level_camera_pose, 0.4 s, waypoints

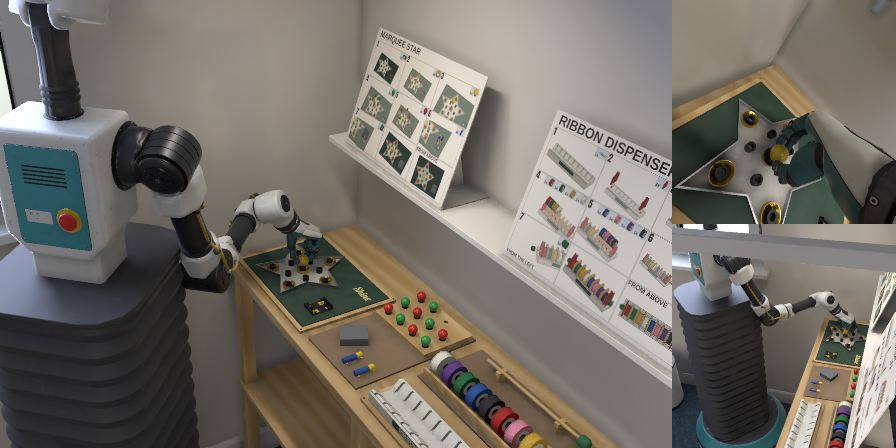R -73 1105 1775, 0 100 0, 74 0 67, 22, tips 15 29 124, 24 66 126, 6 65 125, -10 41 57, -22 41 52. Base. Camera 1160, 1 49 87, 100 -1 0
R482776694500600500574500567022t500500500i500500500m500500500r500500500l500500500 B500500500

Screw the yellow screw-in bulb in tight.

R482776694500600499592500540024t500498500i500502500m500502500
